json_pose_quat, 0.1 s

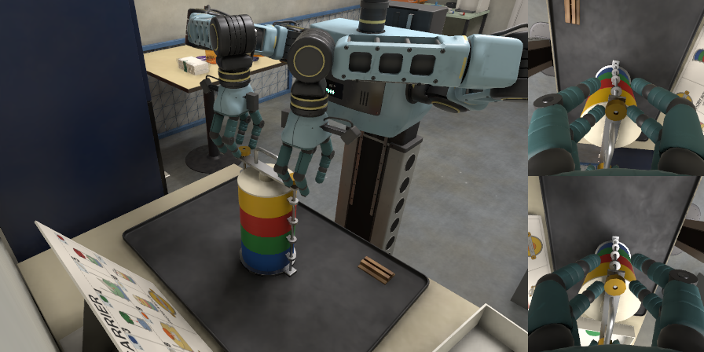R 462 -25 260, 0 0 -100, -99 -15 0, 33, tips 18 -25 131, 19 24 131, -19 24 131, -19 -23 130. L 457 155 259, 0 0 -100, 99 15 0, 33, tips 18 24 131, 19 -25 131, -19 -21 130, -19 21 129. Base. Camera 891 513 629, -57 -61 -55, -73 69 0
{"right": {"position": [0.462, -0.025, 0.260], "rotation": [0.001, 0.758, -0.652, -0.002], "gripper": 0.033, "thumb": [0.018, -0.025, 0.131], "index": [0.019, 0.024, 0.131], "middle": [-0.019, 0.024, 0.131], "ring": [-0.019, -0.023, 0.130]}, "left": {"position": [0.457, 0.155, 0.259], "rotation": [0.000, -0.652, -0.758, -0.002], "gripper": 0.033, "thumb": [0.018, 0.024, 0.131], "index": [0.019, -0.025, 0.131], "middle": [-0.019, -0.021, 0.130], "ring": [-0.019, 0.021, 0.129]}, "base": [0.000, 0.000, 0.000]}

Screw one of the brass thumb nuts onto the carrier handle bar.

{"right": {"position": [0.472, -0.018, 0.259], "rotation": [-0.002, 0.939, -0.344, -0.001], "gripper": 0.024, "thumb": [0.018, -0.020, 0.131], "index": [0.019, 0.019, 0.131], "middle": [-0.019, 0.019, 0.131], "ring": [-0.019, -0.022, 0.131]}, "left": {"position": [0.446, 0.149, 0.259], "rotation": [0.001, -0.343, -0.939, -0.001], "gripper": 0.025, "thumb": [0.018, 0.019, 0.131], "index": [0.019, -0.021, 0.131], "middle": [-0.019, -0.019, 0.131], "ring": [-0.019, 0.023, 0.130]}}
